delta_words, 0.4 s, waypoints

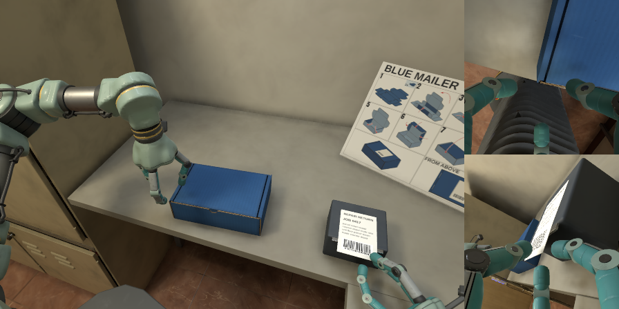R 254 544 292, -38 0 93, 0 100 0, 24, tips 0 -20 147, 17 10 146, -17 10 147. L -181 492 475, 4 100 -3, 88 -3 47, 58, tips 0 37 146, 32 -19 146, -32 -19 146. Base. Camera 615, -3 64 77, 100 5 0

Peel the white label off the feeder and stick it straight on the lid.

R left 5 up 3 away 14 tipaway 0 close 17t500509498i492495497m510495497 L right 0 tipaway 0 close 1i500500500m500500500 B500500500
